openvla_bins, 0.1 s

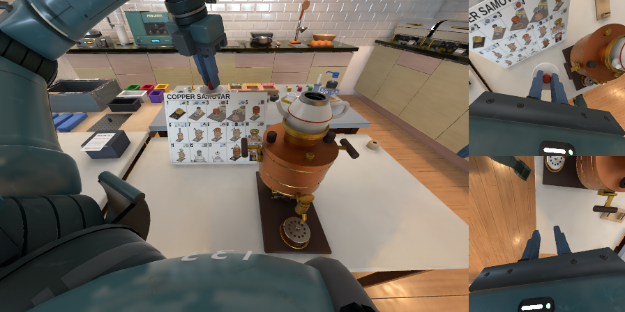R 365 3 224, 0 73 68, -30 -65 70, 28. L -57 -186 384, 18 54 82, 80 41 -44, 17. Base. Head 29 43. Camera 508, 0 -73 -68

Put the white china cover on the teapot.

128 128 128 128 128 128 65 146 125 121 127 128 127 17 128 128 128 128 128
